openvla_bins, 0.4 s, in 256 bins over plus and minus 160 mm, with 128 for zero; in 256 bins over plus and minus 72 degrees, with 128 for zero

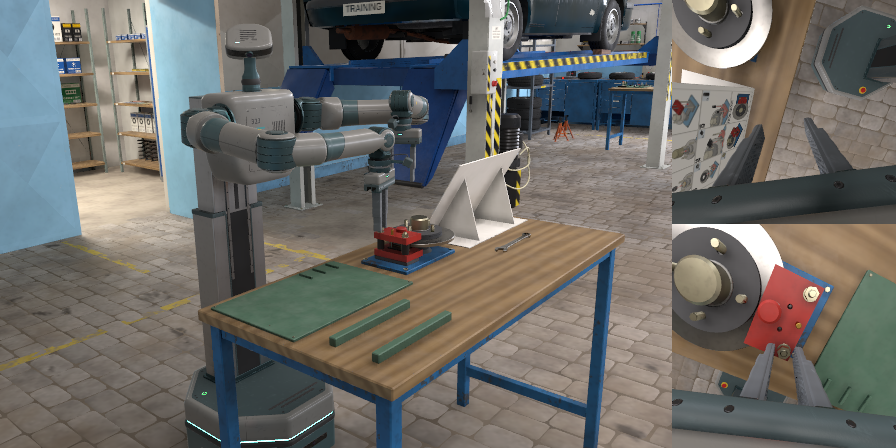R 132 5 1900, 3 96 27, -44 25 -86, 28. L 226 -159 2178, 3 96 26, -95 -5 31, 60. Base. Camera 621, -3 -96 -27

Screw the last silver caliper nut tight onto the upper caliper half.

128 128 128 128 113 124 56 128 128 128 128 128 128 120 128 128 128
